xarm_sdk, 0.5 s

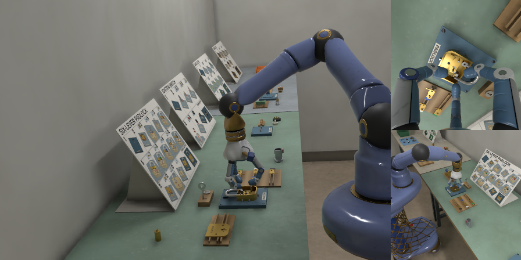R 332 -315 48, -6 3 -100, 92 -39 -6, 32, tips 0 -25 133, 21 12 132, -20 12 133. Base. Camera 707 1006 617, -18 -95 -27, -97 21 -10
arm.set_servo_cartesian([332.0, -314.7, 48.2, -176.3, -0.4, 67.0])
arm.set_gripper_position(193)
arm.move_thumb(0.0, -24.5, 132.9)
arm.move_index(20.9, 12.2, 132.1)
arm.move_middle(-20.4, 12.1, 132.9)
base.move(0.0, 0.0, 0.0)

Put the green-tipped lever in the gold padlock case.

arm.set_servo_cartesian([334.1, -329.3, 62.1, -179.6, -0.1, 67.1])
arm.set_gripper_position(191)
arm.move_thumb(0.0, -24.8, 132.0)
arm.move_index(21.1, 12.1, 132.1)
arm.move_middle(-20.3, 12.0, 133.0)
base.move(0.1, 0.1, 0.0)
